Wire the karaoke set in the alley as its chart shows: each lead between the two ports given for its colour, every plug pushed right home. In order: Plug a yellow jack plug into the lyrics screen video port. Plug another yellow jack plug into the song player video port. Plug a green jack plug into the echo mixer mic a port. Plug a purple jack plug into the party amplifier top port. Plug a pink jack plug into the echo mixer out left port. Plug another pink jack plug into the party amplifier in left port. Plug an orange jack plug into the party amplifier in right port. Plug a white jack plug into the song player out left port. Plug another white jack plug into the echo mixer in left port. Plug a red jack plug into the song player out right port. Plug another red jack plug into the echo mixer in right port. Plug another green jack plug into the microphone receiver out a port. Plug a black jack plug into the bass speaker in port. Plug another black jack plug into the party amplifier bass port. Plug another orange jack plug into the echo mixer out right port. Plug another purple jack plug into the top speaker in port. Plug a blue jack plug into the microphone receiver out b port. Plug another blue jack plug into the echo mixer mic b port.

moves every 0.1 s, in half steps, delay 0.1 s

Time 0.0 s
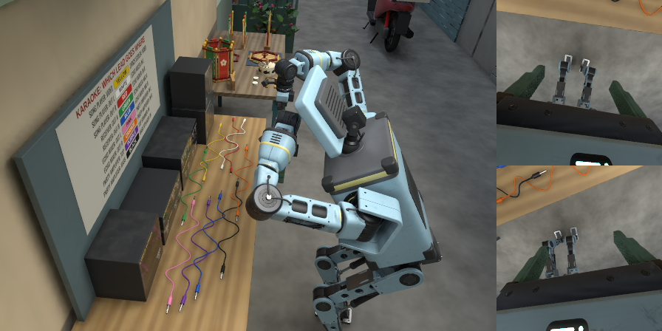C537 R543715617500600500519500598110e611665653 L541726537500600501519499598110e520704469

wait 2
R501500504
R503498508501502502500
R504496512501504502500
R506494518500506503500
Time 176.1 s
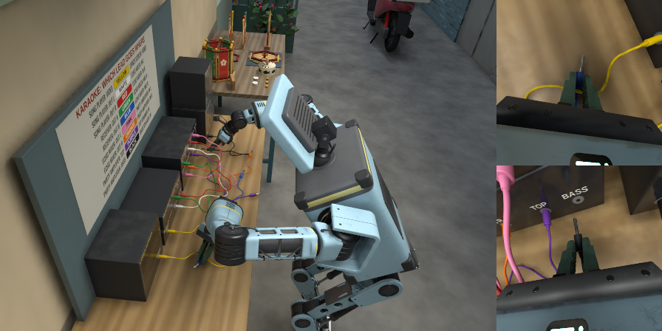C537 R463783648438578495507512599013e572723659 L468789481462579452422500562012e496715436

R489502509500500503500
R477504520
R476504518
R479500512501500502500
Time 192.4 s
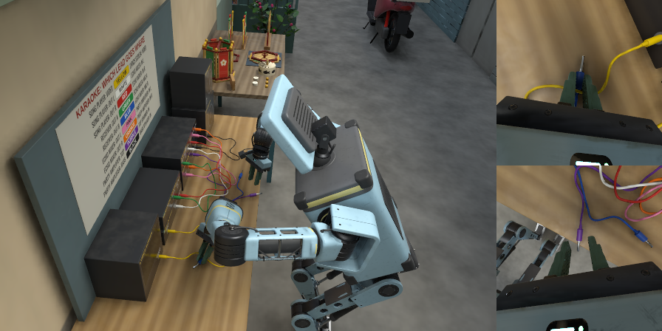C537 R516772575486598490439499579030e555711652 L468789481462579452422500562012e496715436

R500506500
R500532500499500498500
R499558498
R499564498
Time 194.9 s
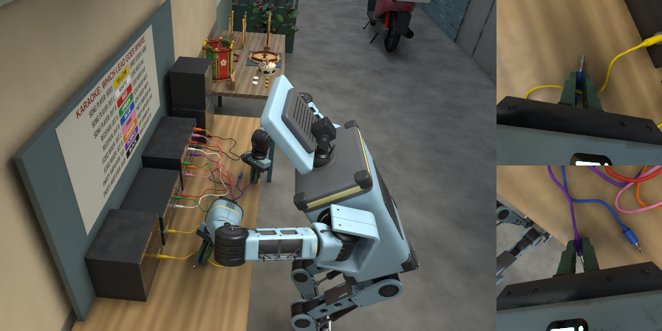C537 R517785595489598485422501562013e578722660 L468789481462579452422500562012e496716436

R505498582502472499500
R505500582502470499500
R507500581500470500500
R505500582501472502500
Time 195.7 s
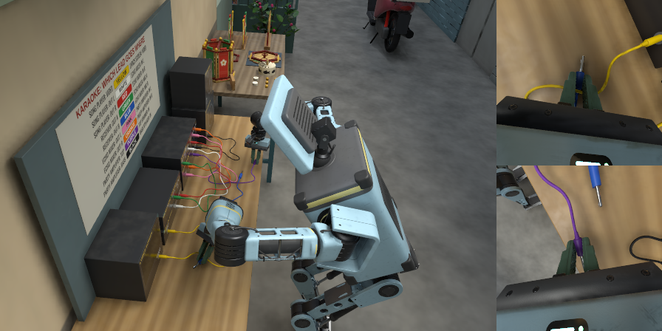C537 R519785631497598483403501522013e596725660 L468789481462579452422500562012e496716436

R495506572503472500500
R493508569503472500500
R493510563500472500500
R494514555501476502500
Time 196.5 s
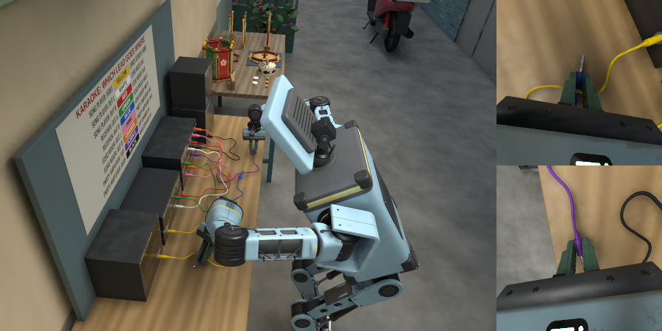C537 R517791654502598482400500492013e592725660 L468789481462579452422500562012e496716436

hold
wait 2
R500500500500500500514
hold
hold
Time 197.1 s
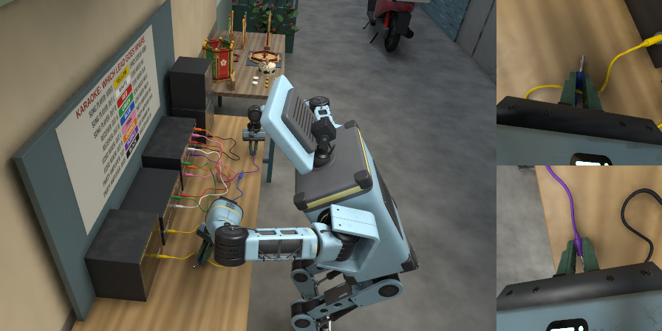C537 R517792654502598482400500492020e592725660 L468789481462579452422500562012e496716436

hold
R500494500
R500466500
R502438499500502500503
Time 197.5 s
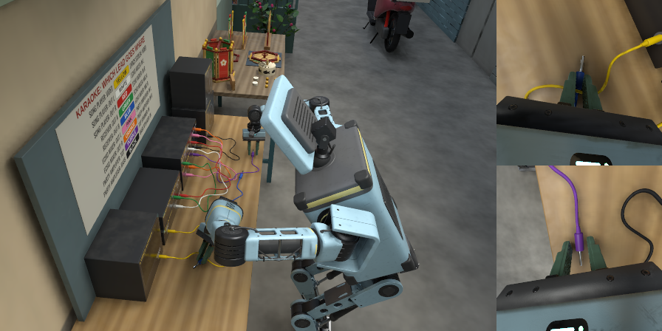C537 R517790654502598482400500492027e593725660 L468789481462579452422500562012e496716436

R502442499500514500500
R500462497497524500500
R498478497496532501500
R498484497496536501500
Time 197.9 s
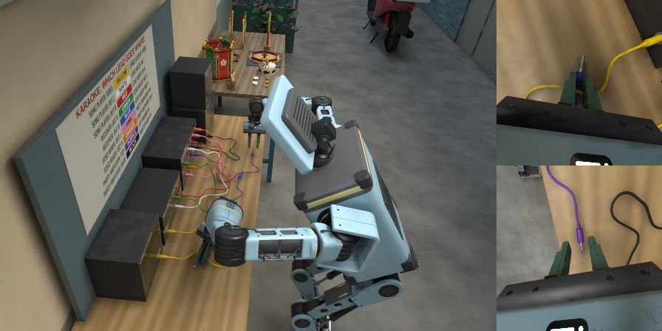C537 R517779653499598481400500505030e595724660 L468789481462579452422500562012e496716436

R498488497496536501500
R499488498496536501500
R499488498496536501500
R499490496497536502500
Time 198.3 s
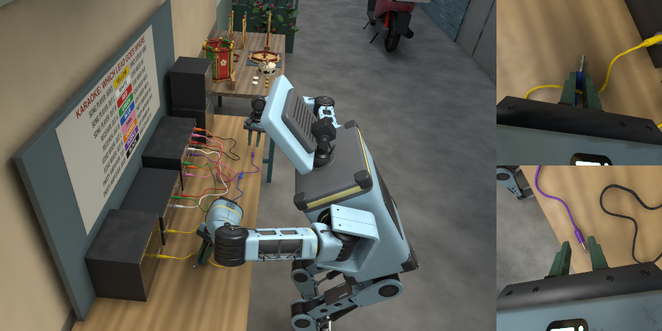C537 R516776653493598480406500533030e598724660 L468789481462579452422500562012e496716436

R499490496497536502500
R499490498496538501500
R499490498496538501500
R499492498496536501500
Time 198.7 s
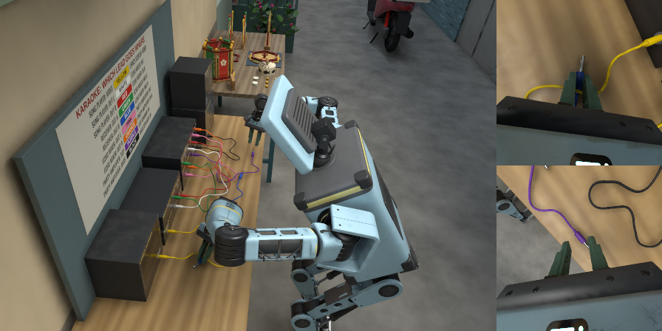C537 R516774652486597480419500558030e602725660 L468789481462579452422500562012e496716436

R499494498497536502500e516510498 Le502500499
R499494498497536502500
R499494498496536505500
R499494498498536507500
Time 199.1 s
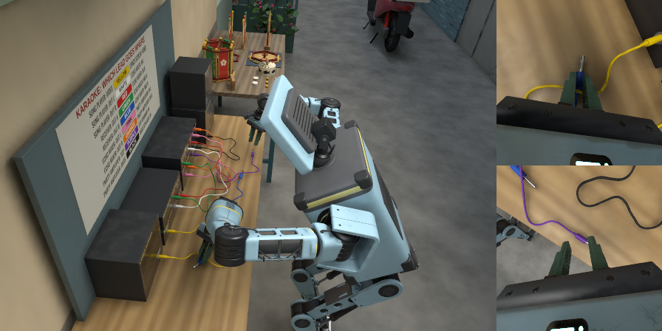C537 R516772652479596483438500579030e606726659 L468789481462579452422500562012e496716436

R499496498498536507500
R499498498498536507500
R500498500498536507500
R502498499498536507500
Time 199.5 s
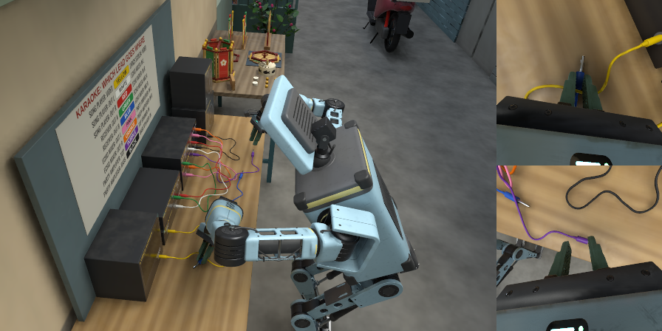C537 R515772651469595489463499593030e610726658 L468789481462579452422500562012e496716436

R502498499498536507500
R500500500498536507500e515508493
R500500500498536507500
R500500497498536507500
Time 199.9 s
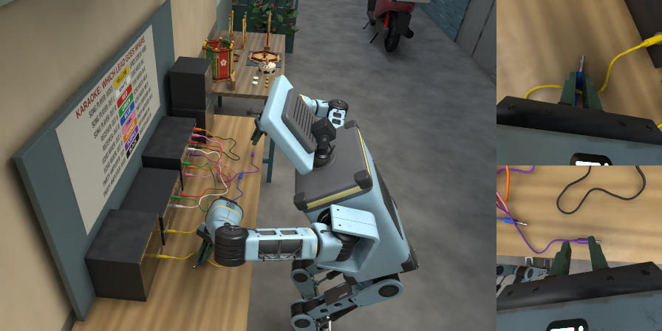C537 R516772651463593497490499600030e614727657 L468789481462579452422500562012e496716436

R500500497498536507500
R502502499499536506500
R503504500501536507500
R502504499503534508500e503506498 Le500502500
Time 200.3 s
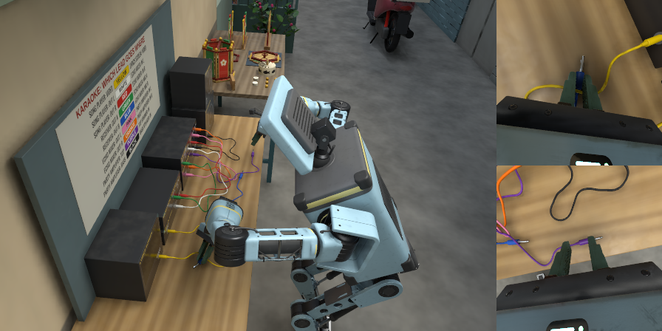C537 R516772651458591508518500598030e616727656 L468789481462579452422500562012e496716436

R502502499505534506500
R500502500505536506500
R502504499505536506500
R502506499505536506500
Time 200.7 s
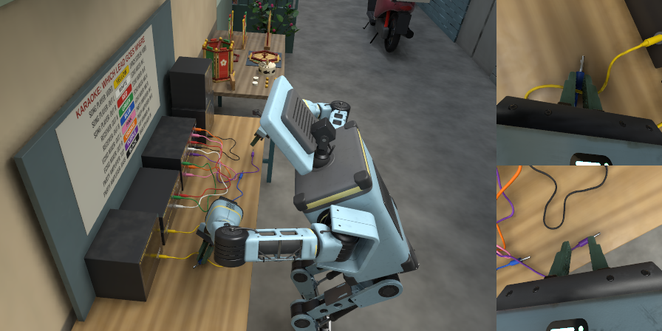C537 R516772651458588523544498590030e614727657 L468789481462579452422500562012e496716436

R502506499505536506500
R503504498505536506500
R504504499506536508500
R504506499506536508500
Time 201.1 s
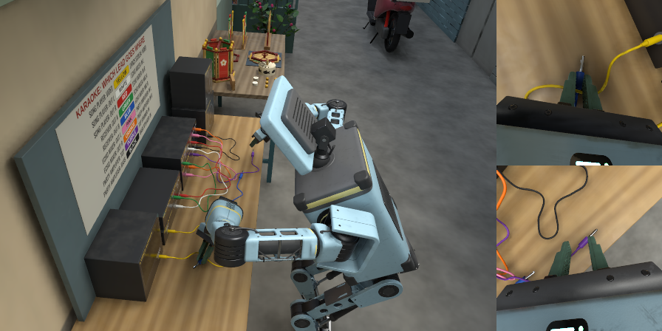C537 R517773651461584537567498574030e610726658 L468789481462579452422500562012e496716436

R503506498505536506500
R505506496505536506500
R505504496505536506500
R504504499505534506500
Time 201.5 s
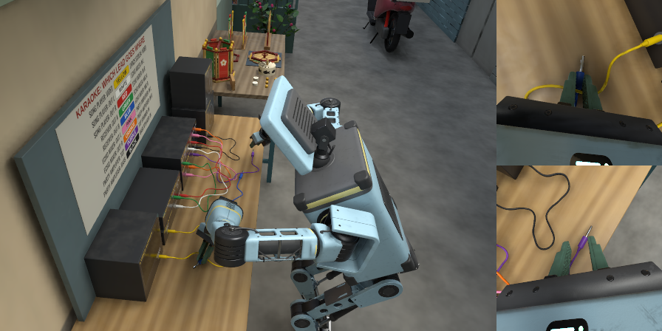C537 R518775650469580551585499553030e601725660 L468789481462579452422500562012e496716436

R502504499502520503500
R502502499501508502500
hold
hold
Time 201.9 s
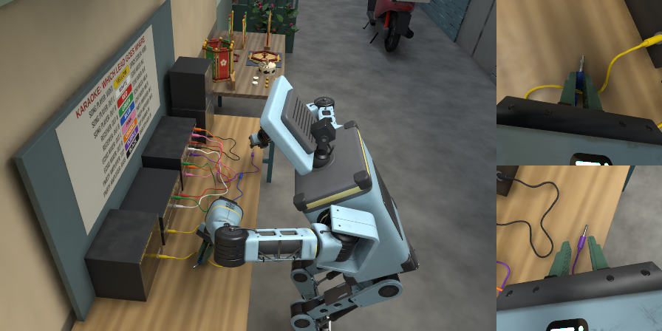C537 R518775650474578556591501541030e598725660 L468789481462579452422500562012e496716436

R492532509499512498503
R485560517499524498500
R487560513499518498500
R492546506499508498500
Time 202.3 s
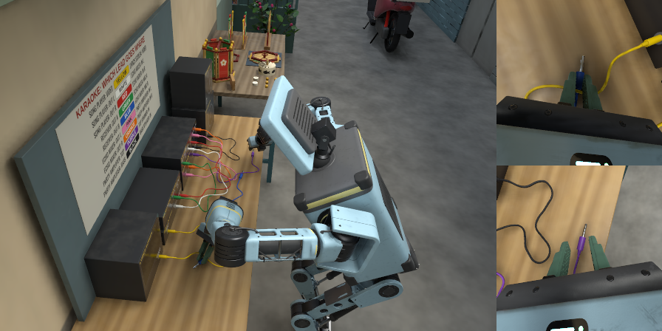C537 R516783652481579558595500531033e591726660 L468789481462579452422500562012e496716436

R500536503500504500500
R500528500
R500516500
hold
